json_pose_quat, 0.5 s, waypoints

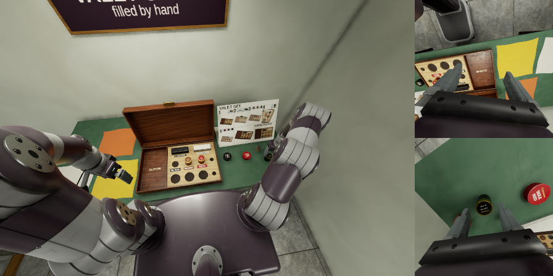R 378 -480 875, 1 0 -100, 26 97 0, 62. L 250 320 1125, 1 1 -100, 34 94 1, 94. Base. Head -8 55. Camera 13 -11 1670, 57 -8 -82, -14 -99 0
{"right": {"position": [0.378, -0.480, 0.875], "rotation": [0.003, 0.131, 0.991, 0.001], "gripper": 0.062}, "left": {"position": [0.250, 0.320, 1.125], "rotation": [0.003, 0.174, 0.985, 0.004], "gripper": 0.094}, "base": [0.000, 0.000, 0.000], "head": [-0.140, 0.960]}

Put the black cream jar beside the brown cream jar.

{"right": {"position": [0.380, -0.478, 0.841], "rotation": [0.002, 0.131, 0.991, -0.003]}}
